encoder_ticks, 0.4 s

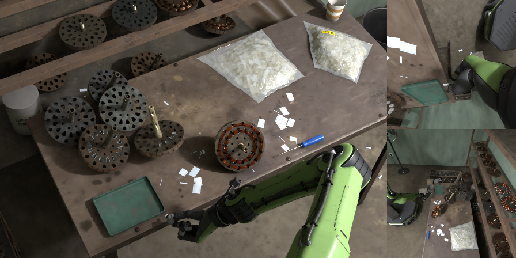R joints -49 75 104 -1 -94, 394 -435 25, 99 6 -16, -17 27 -95, 0, tips 15 41 124, 16 55 125, 6 44 71, -10 40 63. Torso joints 581. Camera 177 244 1447, 14 -56 -82, -96 -28 3
1495,2904,3229,2033,973,0,15,41,124,16,55,125,6,44,71,-10,40,63,581

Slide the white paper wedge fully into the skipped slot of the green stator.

1497,2978,3093,2355,1084,0,15,43,123,17,53,125,6,44,70,-10,40,62,581
